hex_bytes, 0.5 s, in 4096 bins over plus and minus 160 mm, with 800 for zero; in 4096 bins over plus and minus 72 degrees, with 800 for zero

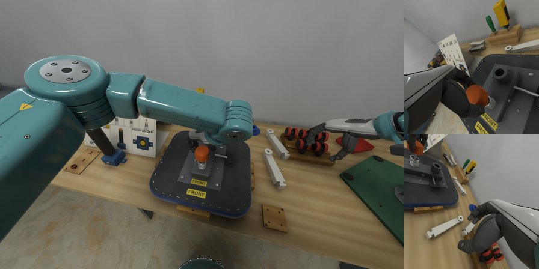R 378 328 275, 0 100 0, -38 0 92, 54, tips 15 12 124, 24 81 126, 7 82 125. L -1 369 298, 0 100 0, 78 0 -63, 46, tips 15 -13 124, 24 -75 125, 6 -74 126. Base. Camera 1339, 0 69 72, 100 0 0

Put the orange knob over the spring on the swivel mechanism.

8008008008008008006F280080080080080080080080080080B7F787E800800800AB5800800800800800800800800800800800800
